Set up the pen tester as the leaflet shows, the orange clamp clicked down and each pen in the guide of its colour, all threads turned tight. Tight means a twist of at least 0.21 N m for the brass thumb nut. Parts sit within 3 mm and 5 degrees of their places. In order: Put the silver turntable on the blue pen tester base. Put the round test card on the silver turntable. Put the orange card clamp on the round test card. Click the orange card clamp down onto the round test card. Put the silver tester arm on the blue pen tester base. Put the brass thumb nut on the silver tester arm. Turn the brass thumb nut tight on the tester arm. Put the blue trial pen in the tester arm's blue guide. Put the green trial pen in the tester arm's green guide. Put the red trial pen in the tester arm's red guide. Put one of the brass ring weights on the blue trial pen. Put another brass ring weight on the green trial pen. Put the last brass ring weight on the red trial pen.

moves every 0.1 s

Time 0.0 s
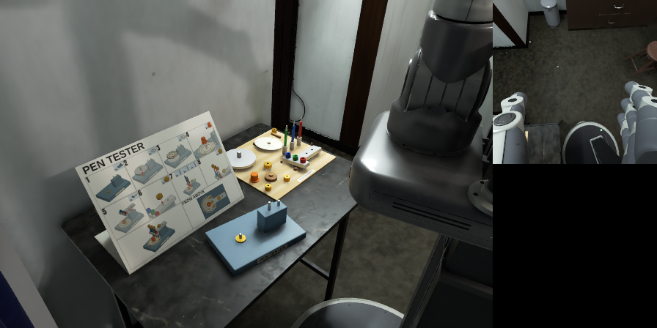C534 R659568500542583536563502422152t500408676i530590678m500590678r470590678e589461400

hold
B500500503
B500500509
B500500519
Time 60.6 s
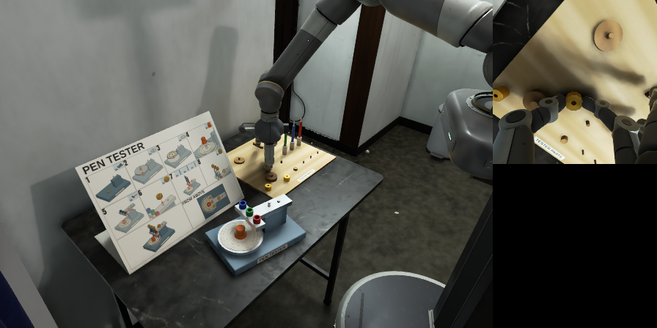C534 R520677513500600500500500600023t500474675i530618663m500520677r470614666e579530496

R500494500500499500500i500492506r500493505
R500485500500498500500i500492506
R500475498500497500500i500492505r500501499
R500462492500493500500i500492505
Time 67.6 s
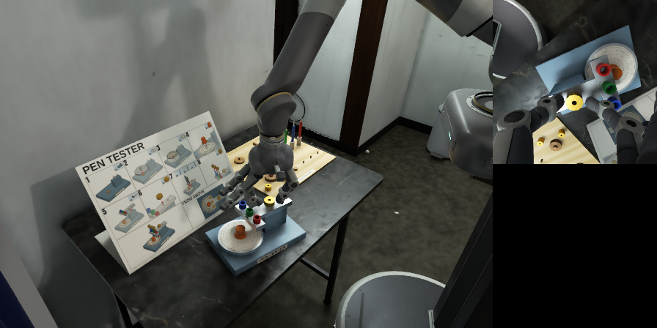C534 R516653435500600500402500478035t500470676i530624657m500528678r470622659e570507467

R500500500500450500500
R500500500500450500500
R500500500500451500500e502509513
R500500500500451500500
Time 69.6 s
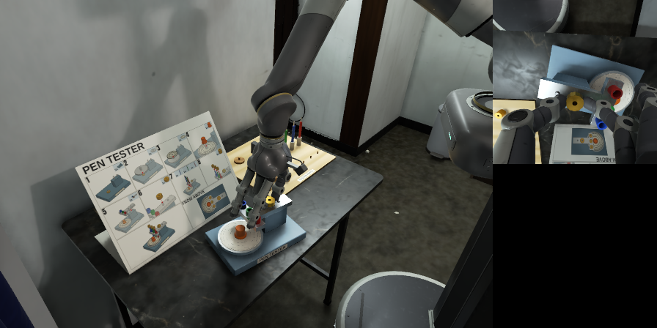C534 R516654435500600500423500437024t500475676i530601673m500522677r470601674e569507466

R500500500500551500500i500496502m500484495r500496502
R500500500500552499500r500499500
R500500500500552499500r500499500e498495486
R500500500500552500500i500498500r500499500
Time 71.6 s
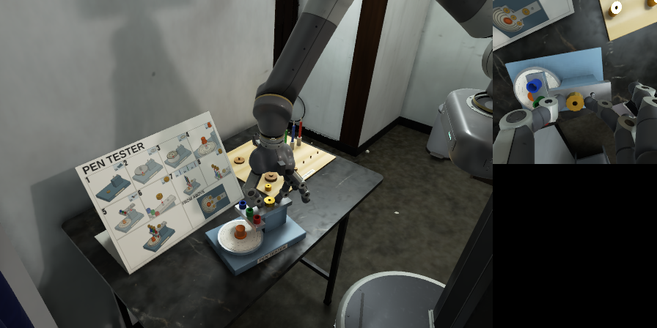C534 R516654435499600500593501536030t500472676i530595677m500525678r470595676e566499431

Ri500502499m500502500r500502499
R500500500500494500500i500515491r500515492
R500499501500481500500i500518489m500501500r500520489
R500498501500468500500i500519488r500520488
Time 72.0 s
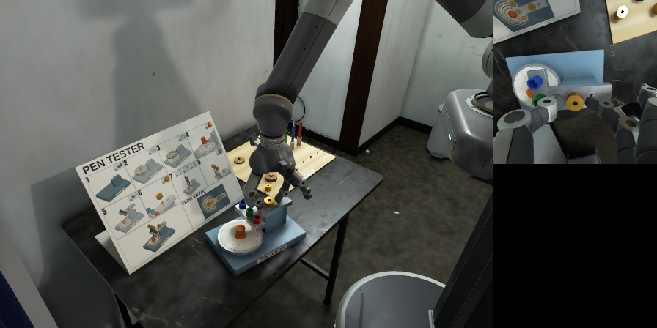C534 R516653435500600500588500548034t500470676i530606670m500527678r470607670e566499433

R500499500500457500500i500517488r500516489
R500500500500450500500i500512491r500511491
R500500500500448500500i500508494e502502523
R500499500500448500500i500504497r500504496
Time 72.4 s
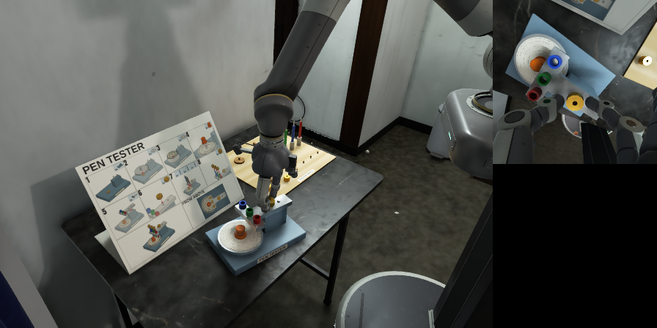C534 R516653435500600500533500595034t500470676i530623659m500528678r470621660e566499441

R500499501500448500500
R500500500500449500500r500505496
R500500500500449500500r500503497
R500500500500448500500r500503497e502506523
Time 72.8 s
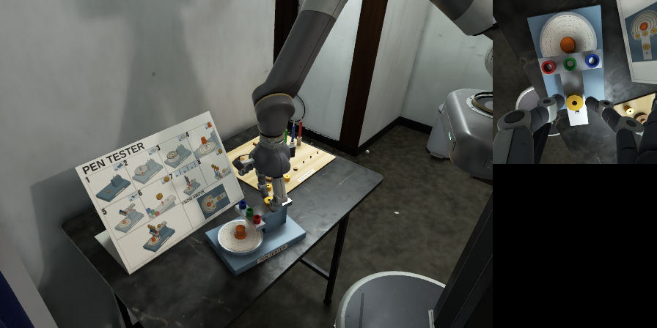C534 R516653435500600500454500589034t500470676i530624657m500528678r470624658e567501449

R501500500500448500500
R500500500499449500500
R500500499500449500500
R500500500500448500500
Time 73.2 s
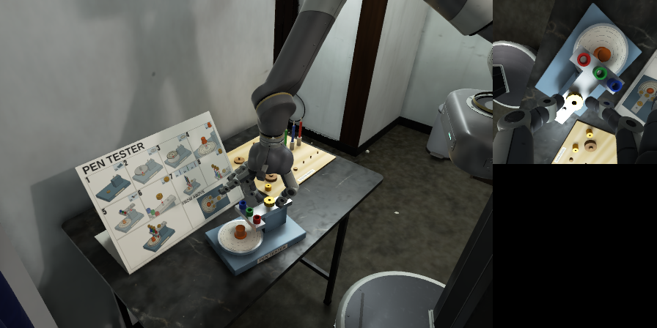C534 R516653435499600500404499528034t500470676i530624657m500528678r470625657e568503458

R500500500500448500500
R500500500500449500500
R501500500500449499500e502509518
R500500500500449500500
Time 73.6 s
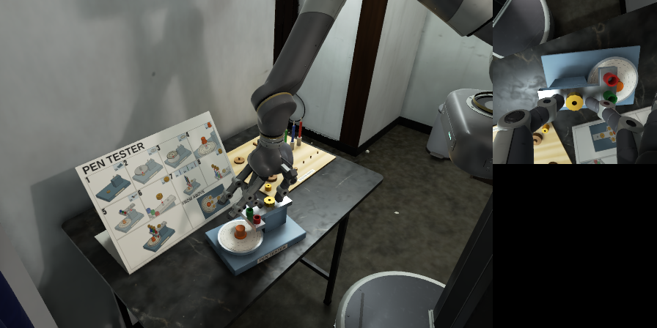C534 R516653435500600500414500450034t500470676i530624657m500528678r470625657e569507465

R500500500500450500500
R500500500500450500500
R499500500500450500500e503507513
R500500500500453500500t500506500m500495500
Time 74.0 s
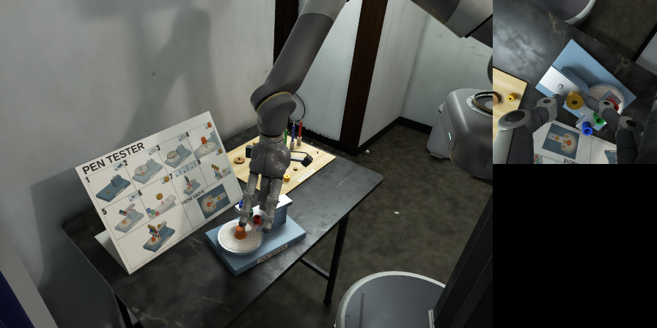C534 R516653435500600500475500403034t500470676i530624657m500528678r470625657e570510471

R500501500500461500500
R500501500500471500500m500495500
R500501500500485500500t500503499m500496499r500499501
R500501500500496500500t500508496i500497503m500487495r500494505
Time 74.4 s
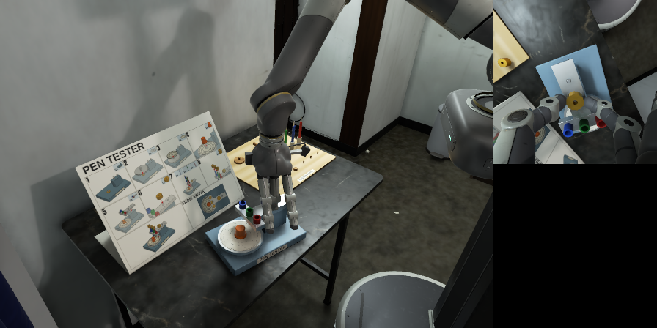C534 R516653435500600500519500402027t500474676i530624657m500524678r470625657e571512473

Rt500512495i500492506m500480492r500493506
Ri500491507m500482493r500492506
R501499500500505500500t500513495i500490508m500479492r500492506
R501499500500516500500t500515495i500495504m500477491r500492506e500499499
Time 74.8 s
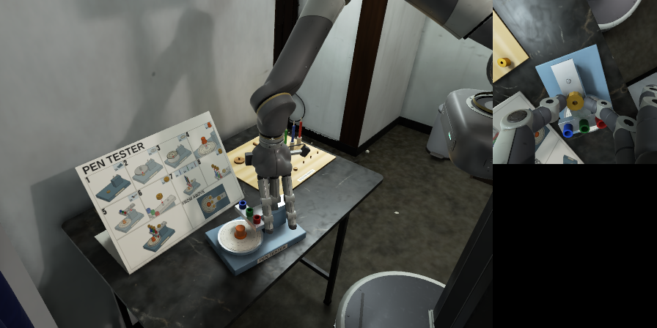C534 R516653435500600500517500401024t500475675i530611668m500523677r470616664e571511473

R501500500500529500500i500498502r500492505e498495492
R500499500500541500500t500516495i500498501m500476491r500492505e497488481
R500499500500548500500r500492505
R500499500500550500500m500477491r500492505
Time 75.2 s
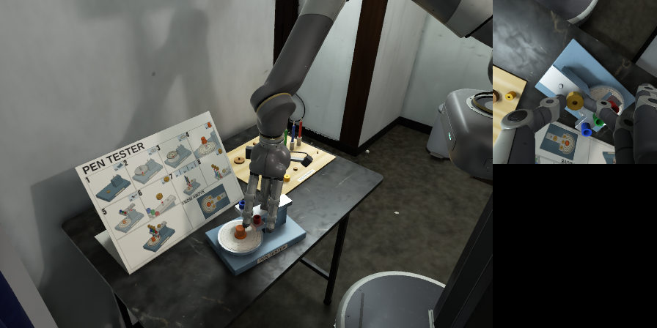C534 R516654435500600500459500409024t500475676i530606672m500522677r470607670e570508467

R500499500500551500500t500515495m500478492r500492505
R500500499500552500500t500514495m500479492r500492504
R500500499500552500500t500513495i500504497m500480492
R500500499500552500500m500481493r500496502e498494485
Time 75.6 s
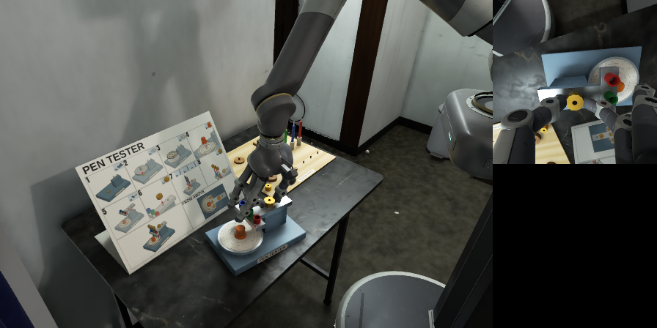C534 R516654435500600500406500466024t500475676i530603673m500522677r470597675e568504460

R500500499500552500500t500512496r500497501
R500500499500552500500m500482494
R500500499500552500500
R500500500500552500500
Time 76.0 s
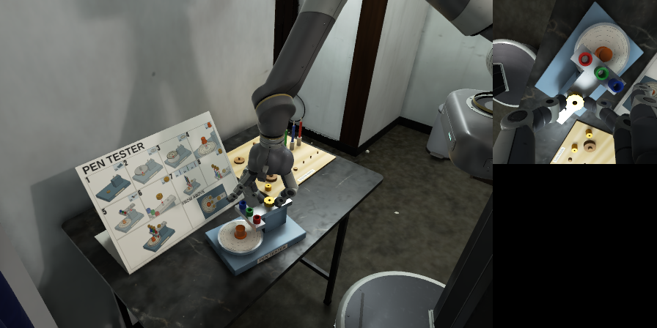C534 R516654435500600500411500545024t500475676i530602674m500523678r470594676e567502452

R499500500500552500500
R499500499500551500500
R499500500500551500500e498497484
R499500500500552500500
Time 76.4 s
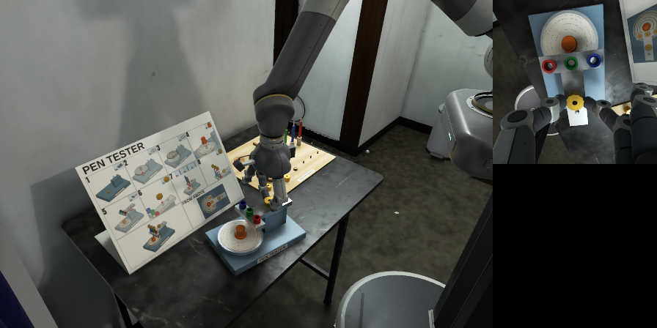C534 R516654435500600500471500596024t500475676i530602674m500523678r470594676e566500443

R499500500500552500500
R499500500500552500500m500483494
R499500500500552500500
R500500500500552500500t500511496
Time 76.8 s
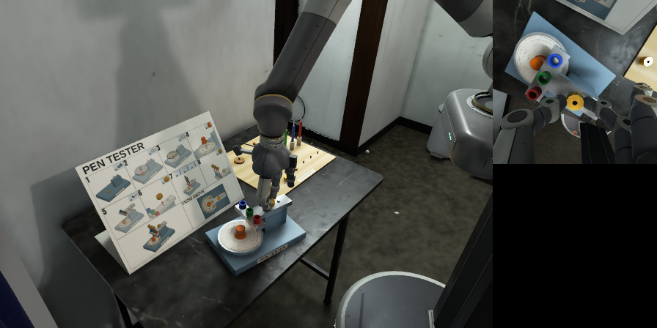C534 R516654435500600500550500587024t500475676i530602674m500523678r470594676e566499434

R500500500500550500500t500508497i500504497m500488496e499500482
R500500501500541500500t500502499i500502499m500496499
R500500501500531500500t500499500i500501500m500501500
R500500501501517500500t500498500m500502500
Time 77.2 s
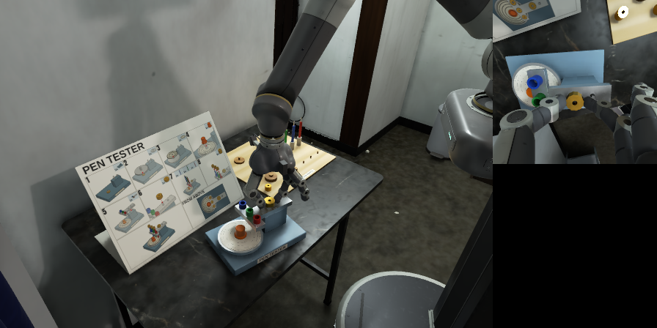C534 R516654435500600499592501539027t500474676i530601674m500524678r470594676e565499427

Rt500497500m500503500
Rt500497500
Ri500504497m500502500r500506497
R500500499500496500500i500511493r500514493
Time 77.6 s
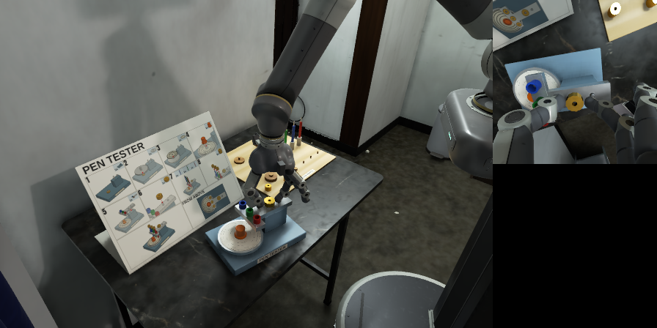C534 R516654435500600500594500535032t500471676i530602674m500527678r470595676e565499426

R500499499500485500500t500499500i500513491m500501500r500517491
R500498500500472500500i500513491m500501500r500516490
R500499501500459500500t500499500r500515489e502499521
R500500500499451500500r500513490
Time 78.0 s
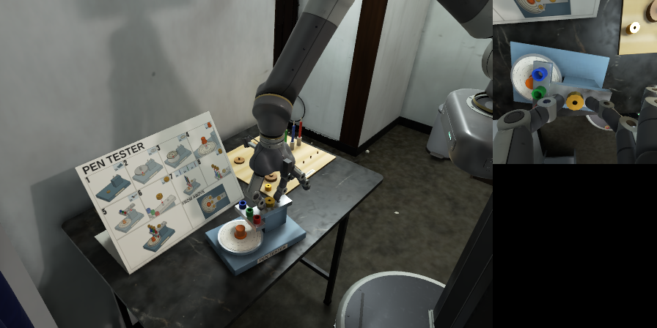C534 R516653435500600500571500570034t500470676i530615665m500528678r470615665e566499431

R500499501499449500500i500505496
R500499500500448500500i500505495r500505496
R500500500500448500500i500505495
R500500500500449500500i500505496r500502499
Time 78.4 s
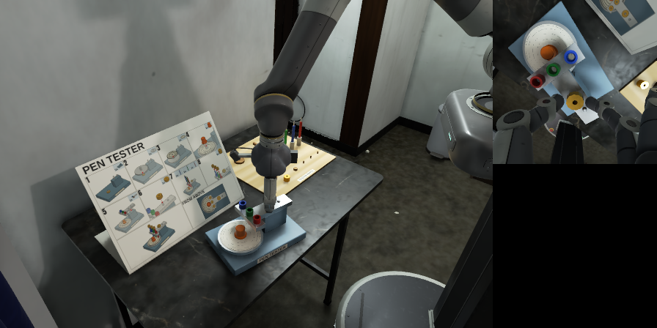C534 R516653435500600500498500600035t500470676i530619662m500528678r470623658e566499440

R500500501500449500500i500508493
R500500500500448500500e502504523
R500500500500448500500i500504496
R500500500499449500500
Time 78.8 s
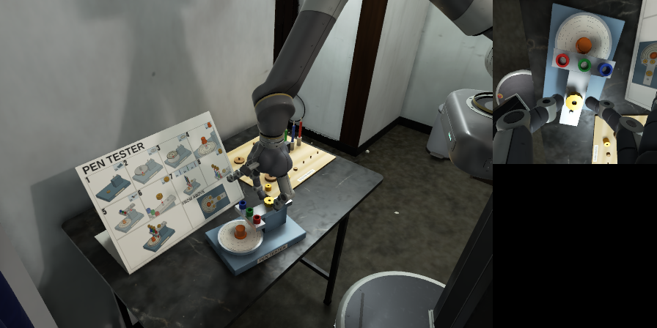C534 R516653435500600500426499567035t500470676i530625657m500528678r470625657e567501449

R501500499499449500500
R500500500500449500500
R500500500500448500500
R500500500500448500500
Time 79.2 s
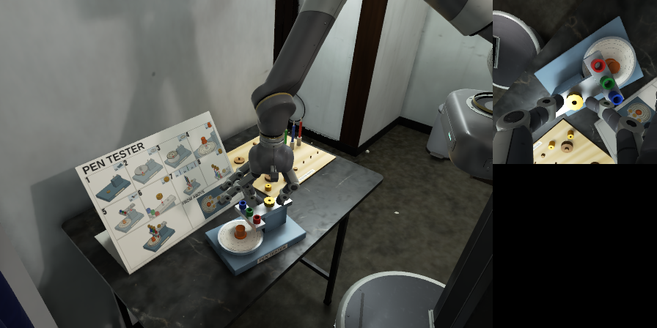C534 R516653435500600500400500493035t500470676i530625657m500528678r470625657e568503457

R500500500500449500500
R500500500500449500500e502508519
R500500500500448500500
R500500501500448500500
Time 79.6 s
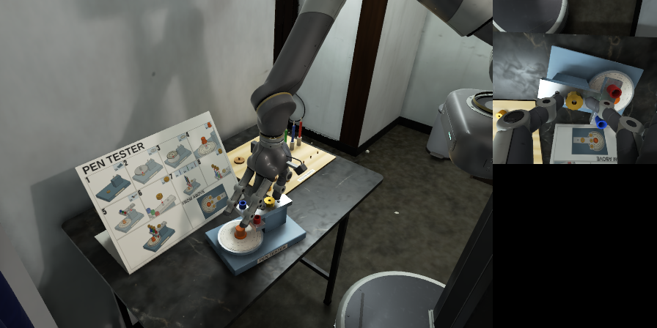C534 R516653435500600500436500423035t500470676i530625657m500528678r470625657e569506465

R500500500500450500500
R500500499500452500500t500504500m500496500
R500500500500459500500t500505500m500495500
R501501500500468500500t500505500e501506509
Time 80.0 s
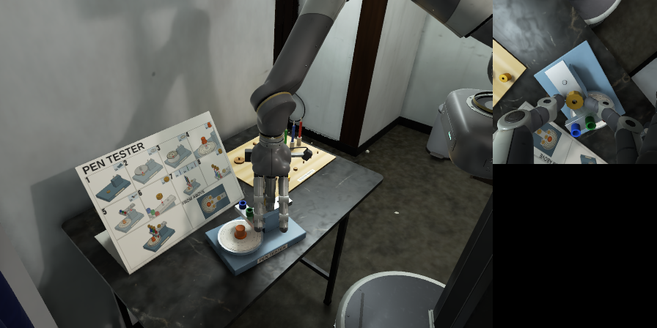C534 R516653435500600500503500400030t500472676i530625657m500525678r470625657e570509470

R500501500500482500500t500501500m500499500
Rt500509497i500496503m500487495r500497503
R500500500500500500500t500516494i500493506m500475490r500493506
R500500500t500519492i500493506m500471487r500493506
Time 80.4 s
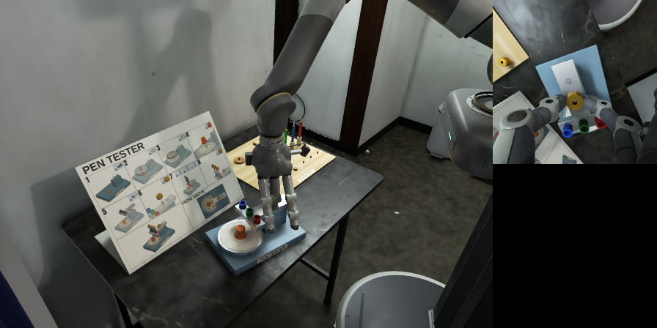C534 R516653435500600500520500402024t500475675i530622659m500522677r470622659e570510472

R500500500500502500500t500517493i500492506m500474489r500492506
R500499500500514500500t500517494i500492506r500492506
R500499500500527500500i500492506m500474490r500492506
R500500500500538500500t500516494i500492505r500492505
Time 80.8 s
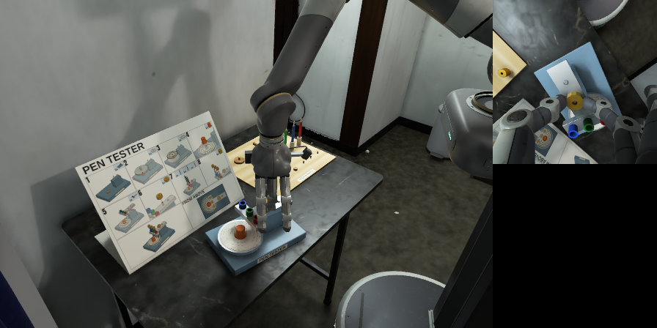C534 R516654435500600500498500400023t500476675i530612666m500522677r470613667e570509470

R500499500500546500500i500492505m500475490r500492505e499494489
R500499500500550500500i500492505r500492505
R500500500500552500500t500515495i500492505m500476491r500492505
R500500500500552500500i500492504e497493486
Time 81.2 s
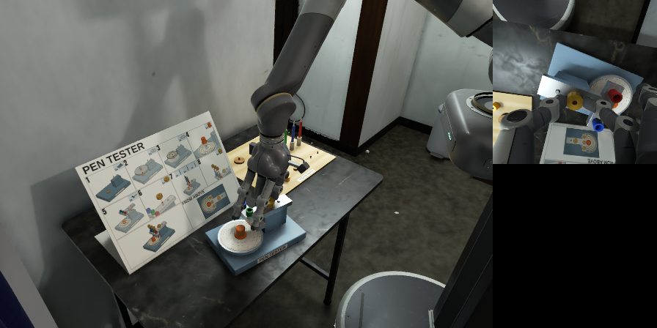C534 R516654435500600500430499429023t500475675i530603672m500522677r470603673e569506464

R500499500500552500500i500493503m500477491r500496502
R500500500500552500500i500495502
R500500500500552499500t500514495i500497502m500478492
R500500500500552499500i500498501m500479492r500498500
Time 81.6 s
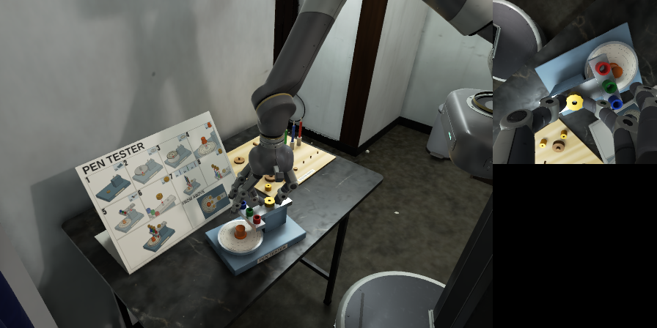C534 R516654435500600500400500502024t500475675i530596676m500522677r470599675e568503457

R500500500500552500500e498495483
R500500500500552500500m500480492r500497501
R500500500500552500500r500497501
R500500500500552500500
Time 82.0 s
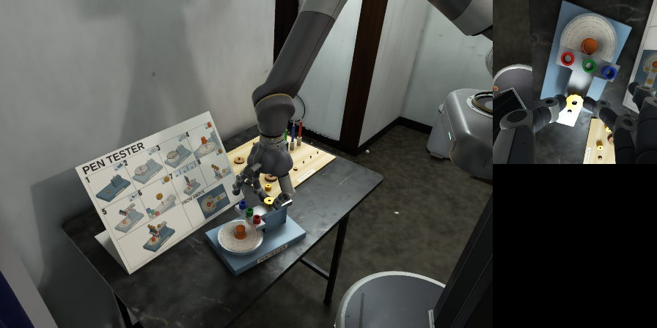C534 R516654435500600500433500574024t500475675i530595676m500522677r470596675e567501449

R500500500500552500500
R500500500500551500500e498497482
R500500500500551500500
R500500500500552499500
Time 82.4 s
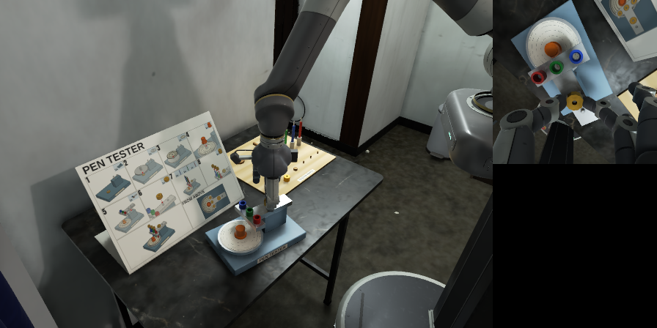C534 R516654435500600500507500600024t500475675i530595676m500522677r470595676e566499440

R500500500500552499500
R500500500500551500500e499499481
R500500500501550500500t500511496m500483494
R500500500501544500500t500504499m500493498
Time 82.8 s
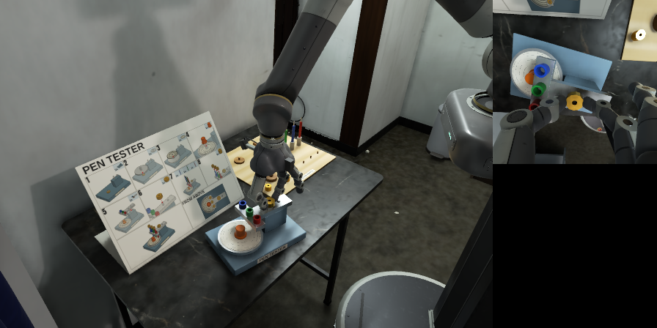C534 R516654435500600500577500564024t500475675i530595676m500522677r470595676e565499430

R500500500500534500500t500499500m500501500
R500500500500519500500t500498500m500502500
R500500500500506500500t500497500m500503500
hold
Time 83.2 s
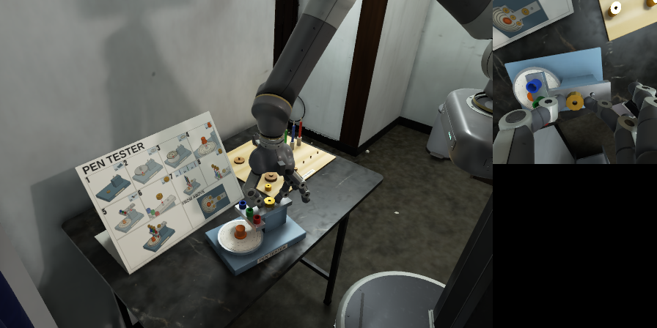C534 R516653435500600500594500535029t500473675i530595676m500525678r470595676e565499426

R500500500t500498500
R500500500500498500500i500509496m500501500r500509496
R500499500500487500500t500499500i500519490m500502500r500519490e501499509
R500499500500474500500t500499500i500523486r500520489
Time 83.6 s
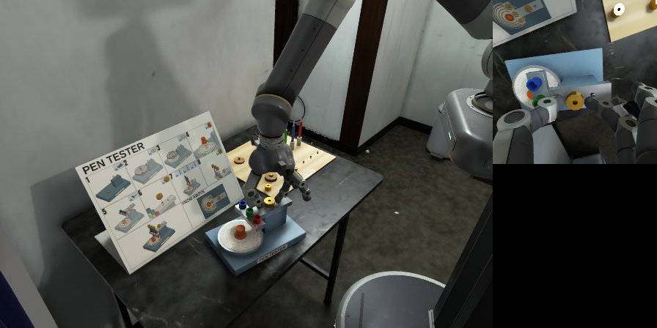C534 R516653435500600500590500543032t500471676i530603673m500526678r470603673e565499428

R500499501500462500500i500519487r500518488
R500499500500453500500i500511491r500513490
R500499500500449500500t500499500i500507494
R500500500499448500500i500503497r500505495
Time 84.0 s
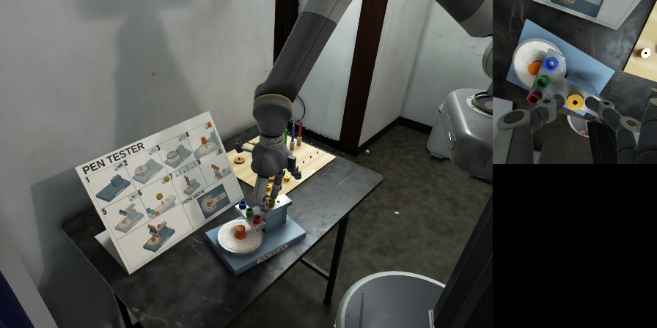C534 R516653435500600500542500591034t500470676i530620662m500528678r470622660e566499435

R500500500499448500500r500503497e502502526
R500500501500448500500i500505496
R500500500500448500500
R500500499500449500500i500505496
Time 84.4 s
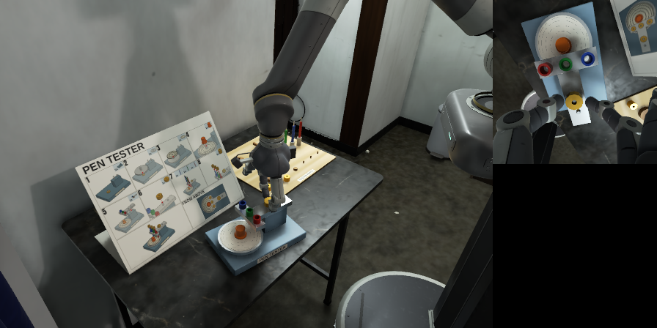C534 R516653435500600500463500593035t500470676i530623659m500528678r470624657e567500445

R500500500500449500500i500502498
R501500501499448500500e503505524
R501500500499449500500i500501499
R500500500500449500500
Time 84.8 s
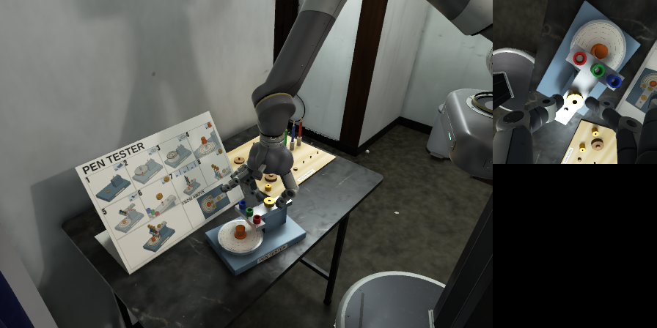C534 R516653435500600500407500537035t500470676i530623659m500528678r470624657e568502454

R499500500500448500500
R500500500500448500500e503508521
R500499501500449500500
R500499500500449500500
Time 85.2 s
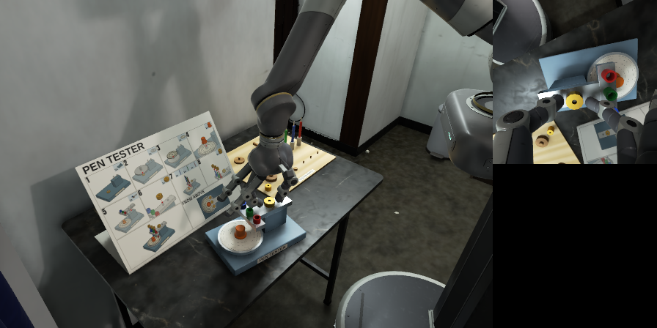C534 R516653435500600500409500458035t500470676i530623658m500528678r470624657e569505462

R500500499500449500500
R500501500500450500500
R500500501500451500500
R501500500500451500500t500501500i500501499m500499500e502508514
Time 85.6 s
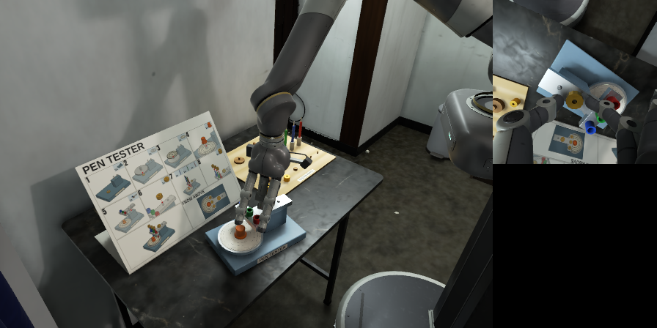C534 R516653435500600500465500406035t500470676i530623658m500528678r470624657e570508468

R500501500500457500500t500504500m500496500
R500501500500465500500
R500501500500478500500t500504500i500502498m500496500
R500500500500492500500t500500501m500499500
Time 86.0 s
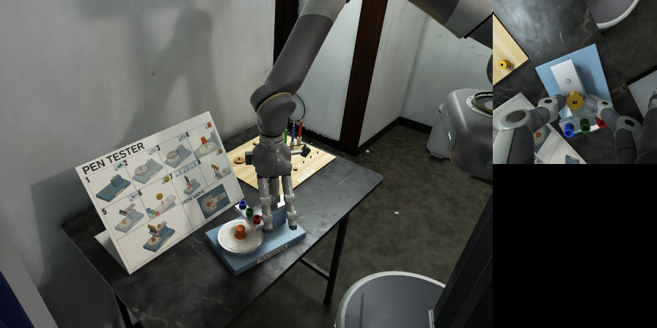C534 R516653435500600500518500402029t500473676i530622659m500525678r470624657e570510472

R500500500500499500500t500507498i500500499m500489496r500497503
Rt500515494i500497502m500476490r500494505
Rt500521492i500494505m500468486r500493506
R500499500500510500500t500519492i500494505m500471487r500492506
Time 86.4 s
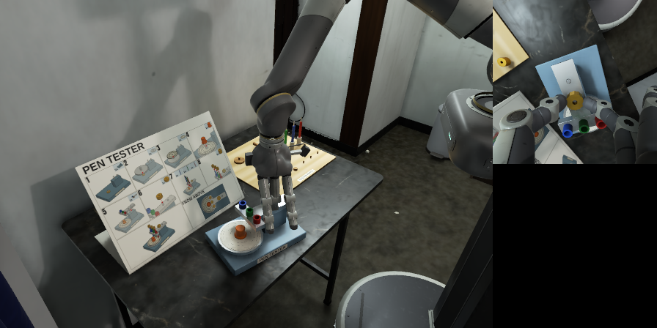C534 R516654435500600500519500402024t500475675i530616665m500522677r470620661e570511472

R500499500500523500500t500519493i500495504m500470488r500492506
R500499500500535500500i500496503m500471488r500492506
R500499500500545500500t500518493i500496503m500472488r500492505e499494492
R500499500500549500500m500473488r500492505
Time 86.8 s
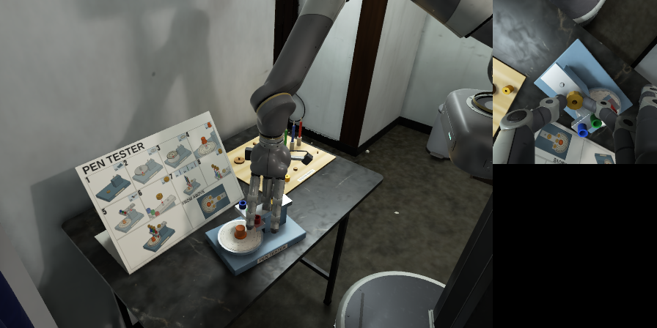C534 R516654435500600500469500405024t500475675i530611669m500522677r470611668e570509469

R500499500500550500500t500517494m500474489r500492505
R500499500500550500500i500498501m500475490r500492505
R500500500500551500500t500516494r500492505
R500500499500552500500r500493503e498494486
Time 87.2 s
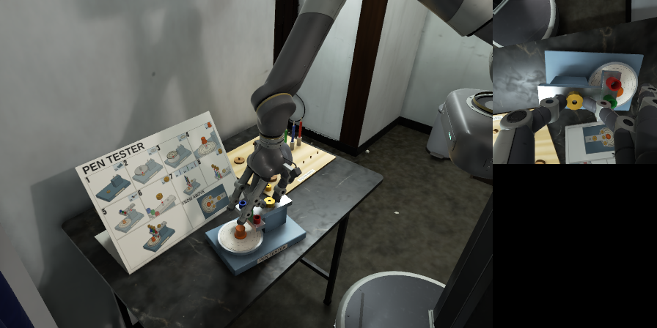C534 R516654435500600500411500455024t500475675i530607671m500522677r470601674e569505462

R500499499500552500500i500497501m500476490r500496502
R500499500500551500500i500496502r500498501
R500500499500551499500i500495503r500497501
R500500499500552500500i500494503r500497501
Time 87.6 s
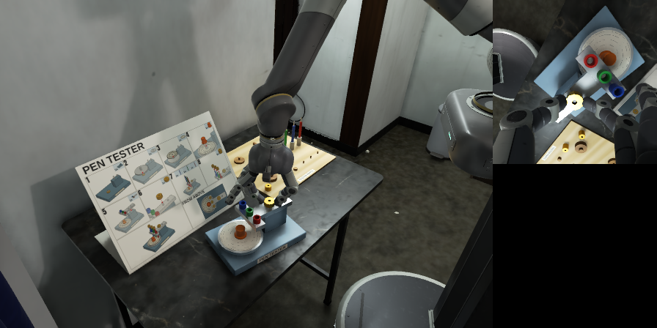C534 R516654435500600500406500533024t500475675i530604672m500522677r470597676e567503455

R500499499500552500500
R500500499500552500500
R499500500500552500500i500497501e498497483
R499499500500552500500i500496501
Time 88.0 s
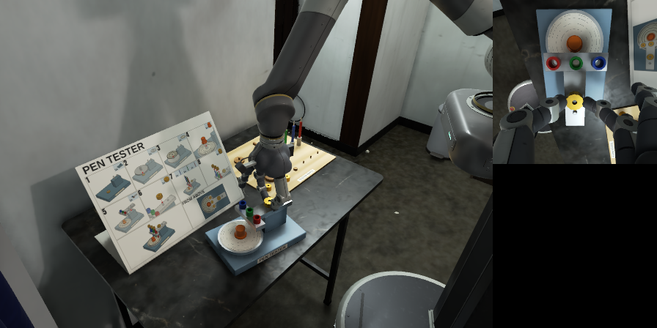C534 R516654435500600500460500592024t500475675i530598675m500522677r470594676e567500446

R499500500500552500500
R499500500500552500500
R499499500500551500500
R499500500500551500500e499499482
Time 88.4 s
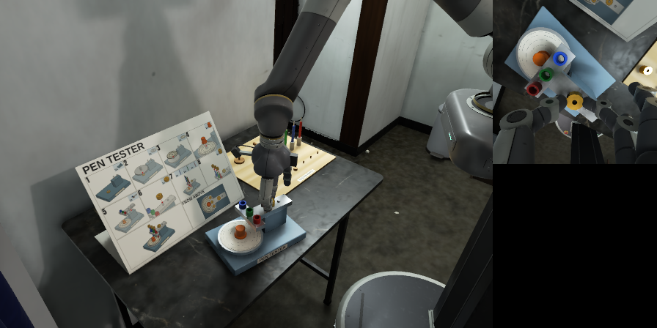C534 R516654435500600500538500592024t500475675i530595676m500522677r470594676e566499437

R499500500500552500500
R500500500500548500500t500508498m500487496
R499500500500539500500t500499500m500499500
R499500501500525500500t500498500m500501500
